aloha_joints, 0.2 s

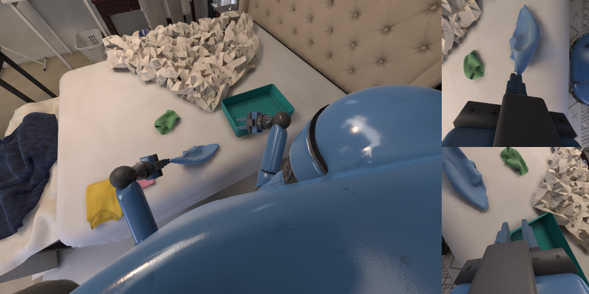R joints 41 -3 122 49 -96 -104, 465 -330 189, 67 42 -62, 74 -34 58, 28. L joints -5 -7 129 28 -92 -93, 444 78 165, 39 -50 -77, -85 14 -52, 1. Torso joints 586. Base. Camera 88 -29 809, 42 -21 -88, -45 -89 0
[-0.092, -0.129, 2.257, 0.483, -1.613, -1.619, 0.01, 0.720, -0.045, 2.135, 0.861, -1.681, -1.813, 0.30, 0.586, 0.000, 0.000, 0.000]

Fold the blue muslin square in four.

[-0.040, -0.169, 2.243, 0.475, -1.586, -1.618, 0.00, 0.720, -0.045, 2.135, 0.861, -1.681, -1.813, 0.30, 0.586, 0.000, 0.000, 0.000]
